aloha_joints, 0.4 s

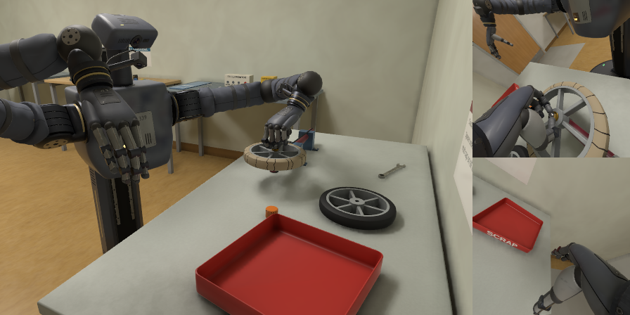R joints 126 51 -96 106 87 -84 56, 530 -210 222, 0 0 -100, 100 0 0, 96, tips 15 -12 123, 21 106 124, 4 106 125, -13 107 122, -28 104 102. L joints 106 70 -92 99 133 -85 -64, 444 287 113, -1 -5 -100, 10 99 -5, 2, tips 17 -34 106, 18 -57 108, 7 -43 66, -10 -40 59, -21 -39 53. Torso joints 500. Base. Camera 1069 -427 434, -70 62 -35, 66 75 0
[1.843, 1.224, -1.598, 1.721, 2.326, -1.487, -1.120, 0.02, 0.017, -0.034, 0.106, 0.018, -0.057, 0.108, 0.007, -0.043, 0.066, -0.010, -0.040, 0.059, -0.021, -0.039, 0.053, 2.194, 0.886, -1.669, 1.854, 1.525, -1.463, 0.972, 1.00, 0.015, -0.012, 0.123, 0.021, 0.106, 0.124, 0.004, 0.106, 0.125, -0.013, 0.107, 0.122, -0.028, 0.104, 0.102, 0.500, 0.000, 0.000, 0.000]

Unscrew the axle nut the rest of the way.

[1.898, 1.446, -1.575, 2.080, 1.877, -1.145, -0.168, 0.00, 0.018, -0.038, 0.104, 0.019, -0.051, 0.105, 0.007, -0.044, 0.063, -0.010, -0.041, 0.057, -0.021, -0.040, 0.052, 2.194, 0.886, -1.669, 1.855, 1.525, -1.464, 0.971, 1.00, 0.015, -0.012, 0.123, 0.021, 0.106, 0.124, 0.004, 0.106, 0.125, -0.013, 0.107, 0.122, -0.028, 0.104, 0.102, 0.500, 0.000, 0.000, 0.000]
